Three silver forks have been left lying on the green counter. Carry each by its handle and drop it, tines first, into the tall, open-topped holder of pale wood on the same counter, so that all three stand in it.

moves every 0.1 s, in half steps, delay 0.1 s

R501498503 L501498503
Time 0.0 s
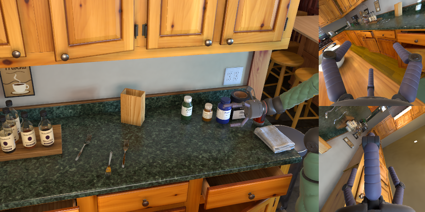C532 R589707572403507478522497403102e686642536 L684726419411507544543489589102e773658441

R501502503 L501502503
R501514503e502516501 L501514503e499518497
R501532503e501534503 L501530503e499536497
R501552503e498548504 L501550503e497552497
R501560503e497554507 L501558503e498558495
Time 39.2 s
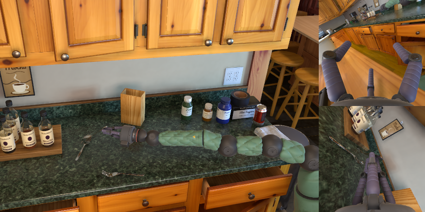C532 R448752591403504524496400501010e594746564 L683751419411507544543489589102e773683441

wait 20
R504506500500502500500
R506518501
R507526499
R507526499
R504516500
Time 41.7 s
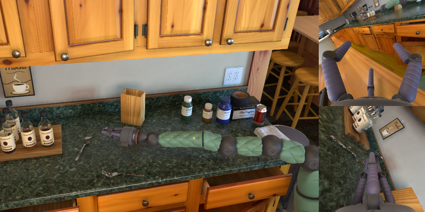C532 R448755591403504525496400501010e594748563 L683751419411507544543489589102e773683441

R504506500
R507498499499502497500
R515490496498504495500
R525480489496508489500
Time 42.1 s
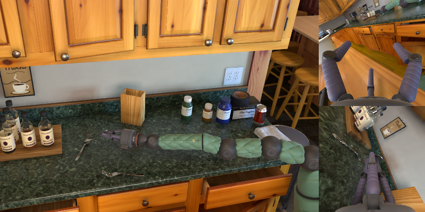C532 R448758591403505525496400501010e594750563 L683751419411507544543489589102e773683442

R535472485495512482500
R549470483494512480500
R561472482493510477500
R568476485494508480500
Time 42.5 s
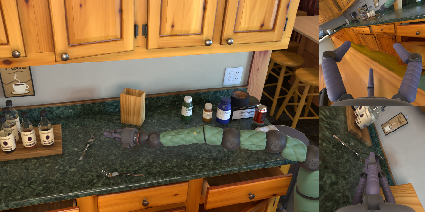C532 R452755588405512530488401504010e596732562 L683751419411507544543489589102e773683441

R570478486493506481500
R570480486493506481500
R569482488493504481500
R569482489494504484500
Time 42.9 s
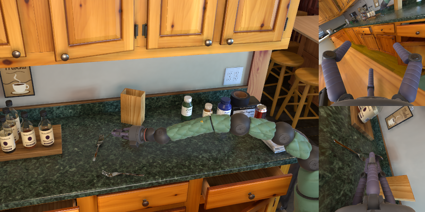C532 R462752586408523533478403508010e602713562 L683751419411507544544489589102e773683441

R563482491494504484500
R550486492
R536490494497502492500
hold
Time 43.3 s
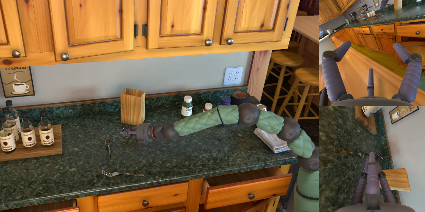C532 R472749584412532534470405511010e609700563 L684751419411507544544489589102e773683441

hold
R504494500
hold
hold
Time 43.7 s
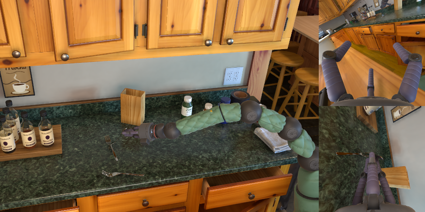C532 R474749584412534534468406512010e610698563 L683751419411507544543489589102e773683441

hold
hold
R501496503
hold
hold
R502494501
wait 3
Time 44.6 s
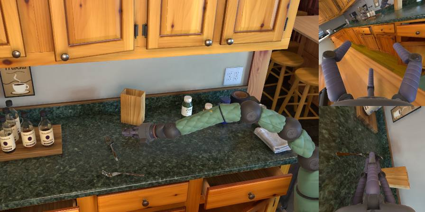C532 R474749584412534534468406512010e610698562 L683751419411507544543489589102e773683442

hold
hold
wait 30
R512494499498502499500
R520494496497502497500
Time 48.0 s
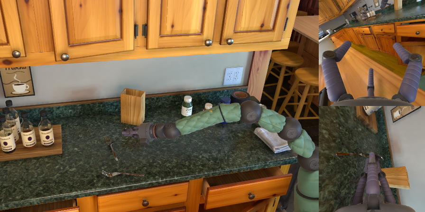C532 R474749584412534534468406512010e610698562 L683751419411507544543489589102e773683442

R536492494498502495500
R552492493496502494500
R563490496497502492500
R570490501497502492500
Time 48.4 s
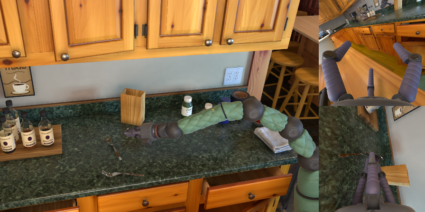C532 R478749583413536534466407514010e613695562 L683751419411507544543489589102e773683442

R568490509497504492500
R567492517497506492500
R557492528496508494500
R550492536498508495500
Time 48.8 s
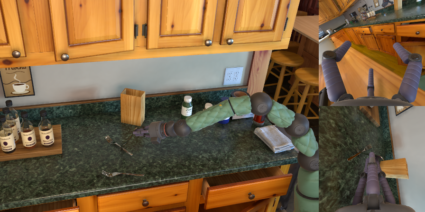C532 R487748583415540535463408516010e620687563 L684751419411507544544489589102e773683441

R534494535
R523496528499504497500
hold
hold
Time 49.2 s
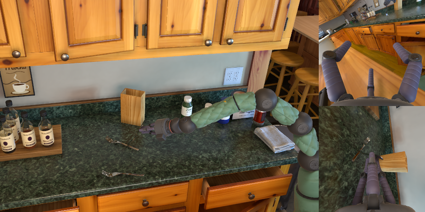C532 R495747589418543538461410518010e624684565 L683751419411507544543489589102e773683441

hold
hold
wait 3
R502484501
R504470502501502503500
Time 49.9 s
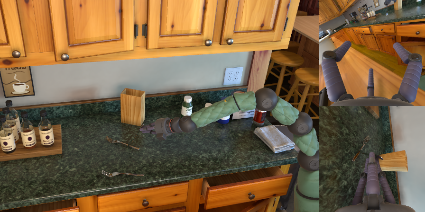C532 R495747589418543538461410519010e624683565 L683751419411507544543489589102e773683441

R501442507502504505500
R501418516505508509500
R500396533508510512500
R501386551509514515500
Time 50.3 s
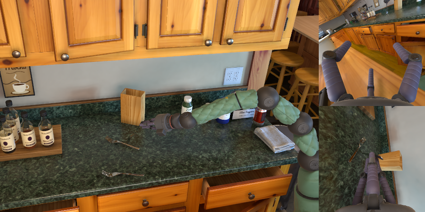C532 R495739591418541541464409518010e625682565 L683751419411507544543489589102e773683441

R502384569510514516500
R502390582510514516500
R503398594510514516500
R504406603510514518500
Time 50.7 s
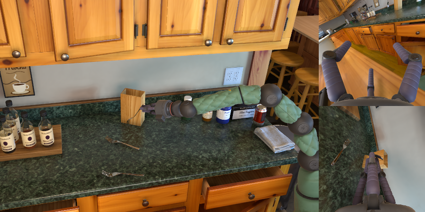C532 R494722601419532549472405516010e628679566 L683751419411507544543489589102e773683441

R505412610510514518500
R505420614510514516500
R503428618510516516500
R503436620509518513500
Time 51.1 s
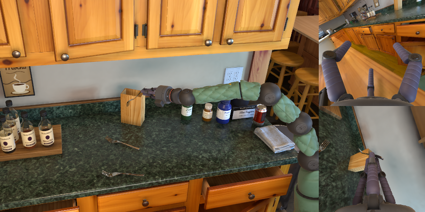C532 R494709619420522556482402512010e628679569 L683751419411507544543489589102e773683441

R498450620509520513500
R497464613508520512500
R494480592505516509500
R494492567504512506500
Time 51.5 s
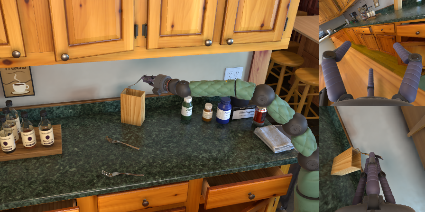C532 R494702637425514565489401509010e624683573 L683751419411507544543489589102e773683441

R495496540
R497498521502504501500
hold
hold
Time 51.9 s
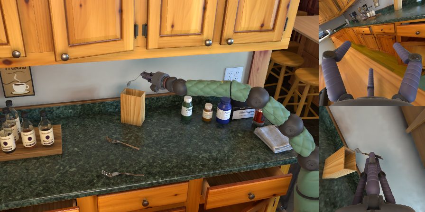C532 R492701644428512568491401508010e620688576 L683751419411507544543489589102e773684441

hold
hold
hold
hold
R504496502
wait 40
R499516502497500497500
R495536506493500492500
